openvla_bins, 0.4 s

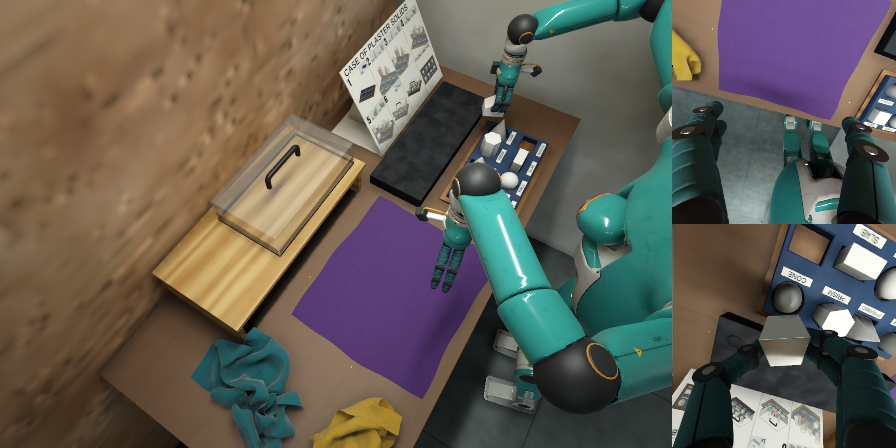R 470 -358 1323, 3 52 85, -13 85 -52, 35, tips 0 -25 145, 12 27 146, -12 26 146. L 229 58 916, 3 51 86, 35 -81 47, 126, tips 0 75 145, 12 -74 147, -12 -74 147. Base. Camera 1121, -4 -51 -86

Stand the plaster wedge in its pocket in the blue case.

149 138 123 125 102 81 40 128 128 128 128 128 128 128 128 128 128 128 128 128 128 128 255 128 128 128 128 128 128 128 128 128 128 128 128
